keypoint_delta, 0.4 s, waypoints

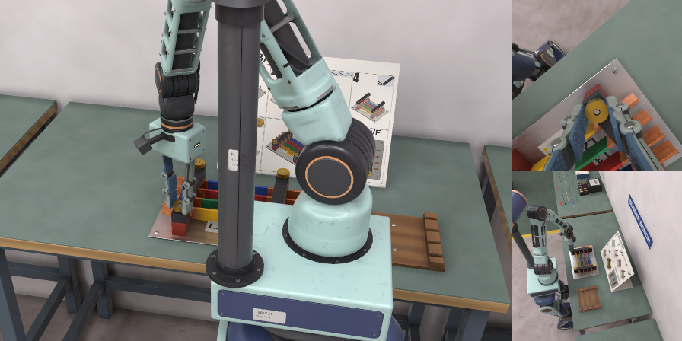R -135 771 1053, -1 100 0, -85 -1 53, 28. Base. Camera 860, 2 55 84, 100 -3 0

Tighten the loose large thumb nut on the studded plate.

R501501502466500491540500513 B500500500
